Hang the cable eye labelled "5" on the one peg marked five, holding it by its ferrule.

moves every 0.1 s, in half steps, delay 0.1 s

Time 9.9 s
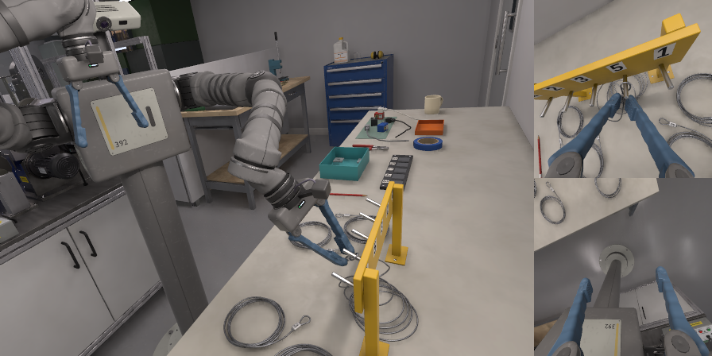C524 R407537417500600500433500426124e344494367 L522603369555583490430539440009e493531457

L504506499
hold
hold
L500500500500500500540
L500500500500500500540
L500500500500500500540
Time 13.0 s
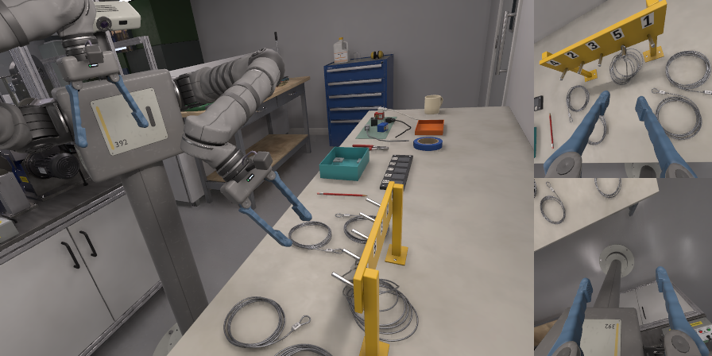C524 R407537417500600500433500426124e344494367 L501592381556582490430540440052e496518462

done
